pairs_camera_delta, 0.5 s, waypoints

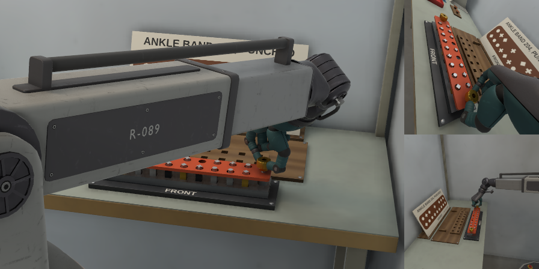R 115 60 1236, -3 91 41, -53 -36 77, 4, tips 17 29 104, 18 65 105, 7 33 70, -8 29 64, -17 31 57. Base. Camera 604, 3 -91 -41

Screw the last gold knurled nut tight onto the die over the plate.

position x=+0 y=+1 z=-3 rotation rx=-1.9 ry=+55.5 rz=+24.5 grip=-4 thumb thumb_x=+0 thumb_y=+10 thumb_z=-5 index index_x=+2 index_y=-12 index_z=-6 middle middle_x=+0 middle_y=-1 middle_z=+1 ring ring_x=+0 ring_y=+0 ring_z=-1 little little_x=+1 little_y=+0 little_z=+1 | base forward=+0 left=+0 turn_left=+0.0
